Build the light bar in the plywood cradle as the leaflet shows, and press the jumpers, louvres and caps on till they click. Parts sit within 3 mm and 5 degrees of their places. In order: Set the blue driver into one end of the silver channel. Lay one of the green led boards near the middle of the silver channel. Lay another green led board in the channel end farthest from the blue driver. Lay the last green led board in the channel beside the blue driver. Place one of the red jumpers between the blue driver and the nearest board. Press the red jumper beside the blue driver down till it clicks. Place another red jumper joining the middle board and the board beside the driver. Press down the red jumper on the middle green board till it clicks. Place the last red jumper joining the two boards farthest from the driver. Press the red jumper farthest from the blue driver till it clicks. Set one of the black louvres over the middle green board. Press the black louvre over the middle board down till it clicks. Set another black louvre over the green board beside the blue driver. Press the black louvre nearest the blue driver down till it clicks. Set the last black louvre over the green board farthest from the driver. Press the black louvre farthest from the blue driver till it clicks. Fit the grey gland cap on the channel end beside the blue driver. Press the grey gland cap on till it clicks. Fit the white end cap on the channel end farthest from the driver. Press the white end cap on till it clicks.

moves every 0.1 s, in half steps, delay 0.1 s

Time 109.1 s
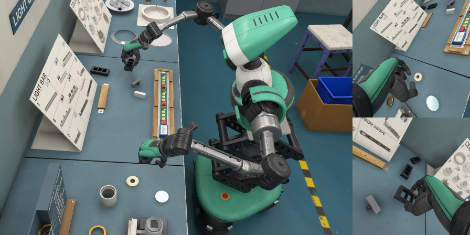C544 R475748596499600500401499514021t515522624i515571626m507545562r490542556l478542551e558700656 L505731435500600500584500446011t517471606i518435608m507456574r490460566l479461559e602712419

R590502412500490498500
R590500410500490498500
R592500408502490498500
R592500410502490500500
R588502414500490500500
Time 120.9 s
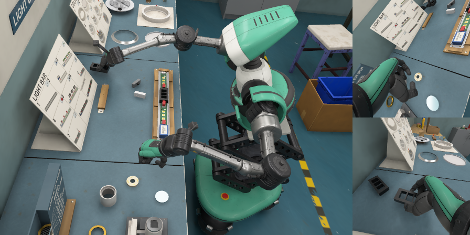C544 R434755597448585508516500599021t515521624i515571625m506544567r491540559l479539554e533707601 L505731435500600500584500446011t517471606i518435608m507456574r490460566l479461559e602712419

hold
hold
R502498502m500501498r499501499l500501499
hold
hold
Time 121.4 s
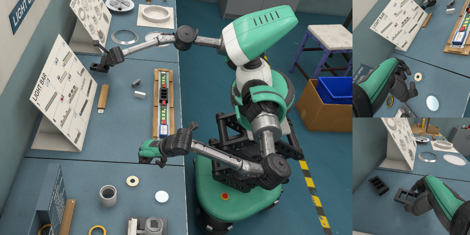C544 R434755597448585508516500599021t515521624i515571625m506544564r490541557l479540552e533707601 L505731435500600500584500446011t517471606i518435608m507456574r490460566l479461559e602712419

Rr500501499l500501499
hold
R504490496
R510470490500498500500
R525462479500490500500
R545470463500476500500
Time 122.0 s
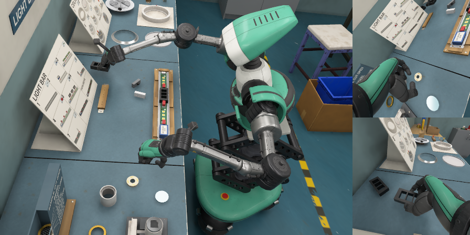C544 R436751595448585507514500599022t515521624i515571625m506545563r490542556l478542551e533705602 L505731435500600500584500446011t517471606i518435608m507456574r490460566l479461559e602712419

R561482453500468500500
R573490444500458500500
R588494432500446498500
R596498422500438498500
R600498420500436498500
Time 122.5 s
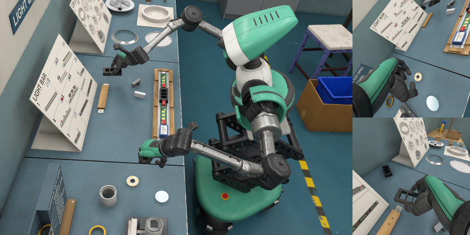C544 R457748577449585485472500596022t515521624i515571625m506545563r490542556l478542551e541690624 L505731435500600500584500446011t517471606i518435608m507456574r490460566l479461559e602712419

R598500418500436498500
R596500418500434498500e527482543
R596500418500434498500e523486535
R596500418500436498500e519490528
R596496416500436498500e516490520
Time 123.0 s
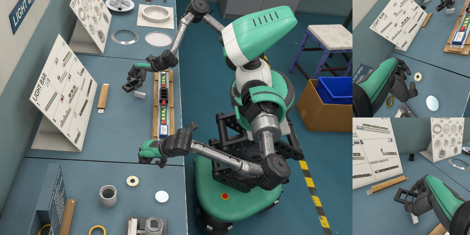C544 R480748557464585463428499569022t515521624i515571625m506545563r490542556l478542551e546686633 L505731435500600500584500446011t517471606i518435608m507456574r490460566l479461559e602712419

R596502416500434498500
R594500416500434498500
R592502416500436498500
R586506422500442498500
R574510432498452500500e490502482
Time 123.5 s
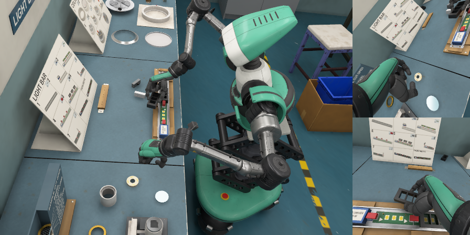C544 R508748533492586450401500514022t515521624i515571625m506545563r490542556l478542551e547686635 L505731435500600500584500446011t517471606i518435608m507456574r490460566l479461559e602712419

R549514453498468500500
R527518477
R508516494500494498500
hold
R498500500
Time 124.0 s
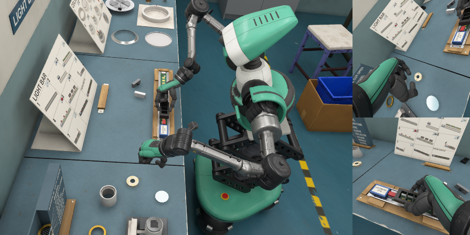C544 R515752527501586449400500499022t515521624i515571625m506545563r490542556l478542551e546686633 L505731435500600500584500446011t517471606i518435608m507456574r490460566l479461559e602712419

hold
hold
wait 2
R500502498498500500500
R502506498496500498500
R500508498
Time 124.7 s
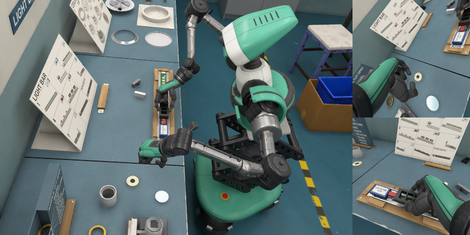C544 R515752526501585448400500499022t515521624i515571625m506545563r490542556l478542551e546687633 L505731435500600500584500446011t517471606i518435608m507456574r490460566l479461559e602712419

R500510500
R500510500
R502510500
R500510500
R500512500
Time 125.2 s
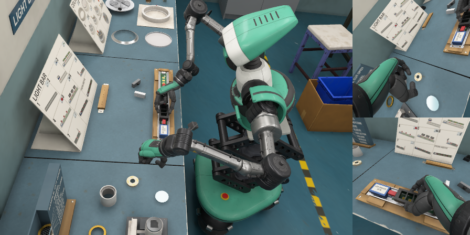C544 R515755526502585447400501499022t515521624i515571625m506545563r490542556l478542551e545689633 L505731435500600500584500446011t517471606i518435608m507456574r490460566l479461559e602712419

R500510500
R500500500
hold
hold
hold
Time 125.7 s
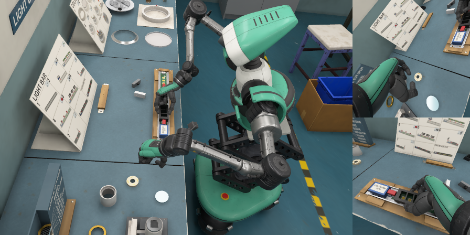C544 R515756526502585447400501499022t514521624i515570625m506545563r490542556l478542551e544690633 L505731435500600500584500446011t517471606i518435608m507456574r490460566l479461559e602712419

hold
hold
hold
R500496500
R500492500
R502490500
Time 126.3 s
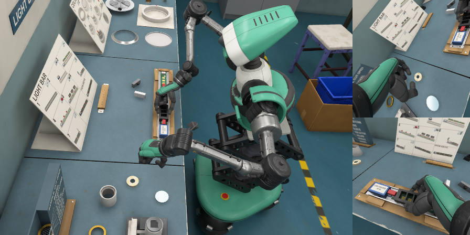C544 R515756526502585447400501499022t514521624i515570625m506545563r490542556l478542551e544689633 L505731435500600500584500446011t517471606i518435608m507456574r490460566l479461559e602712419

R502492502496502500500
hold
R502504502
R502508500
R500510500
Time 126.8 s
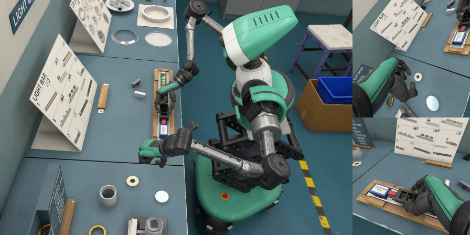C544 R515755526501584446400501500022t515521624i515570625m506545563r490542556l478542551e545690634 L505731435500600500584500446011t517471606i518435608m507456574r490460566l479461559e602712419

R500508500
R500508500
R500506500
hold
R500498500
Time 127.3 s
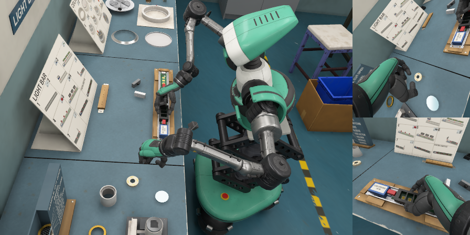C544 R515757526501584446400501499022t514521624i515570625m506545563r490542556l478542551e544691634 L505731435500600500584500446011t517471606i518435608m507456574r490460566l479461559e602712419

hold
hold
hold
hold
hold
R500502500t501509498i501491498
